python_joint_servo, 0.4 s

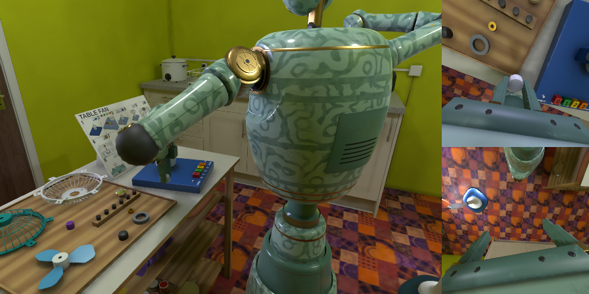R joints 49 117 -25 137 -96 111 -151, 234 -399 401, 0 0 -100, 57 82 0, 110. L joints -31 62 14 131 91 -106 -66, 252 399 112, 0 0 -100, 77 -64 0, 29. Torso joints 397. Base. Camera -585 618 573, 82 -42 -38, -46 -89 0
right.servo_j([0.863, 2.050, -0.441, 2.383, -1.679, 1.930, -2.632])
right.gripper.move(0.110)
left.servo_j([-0.536, 1.087, 0.242, 2.288, 1.591, -1.855, -1.154])
left.gripper.move(0.029)
torso.move(0.397)
base.move(0.000, 0.000, 0.000)

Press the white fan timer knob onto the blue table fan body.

right.servo_j([0.863, 2.050, -0.443, 2.382, -1.679, 1.929, -2.632])
left.servo_j([0.049, 1.048, -0.340, 2.353, 1.668, -2.082, -0.729])
left.gripper.move(0.000)
